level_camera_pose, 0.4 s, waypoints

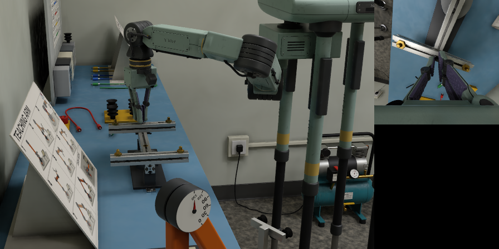R -135 484 1537, 0 100 0, -87 0 -50, 8. Base. Camera 1452, 0 32 95, 100 -1 0
R466621634500600500413500450008 B500500500

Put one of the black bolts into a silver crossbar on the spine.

R468622634499600500411499545000
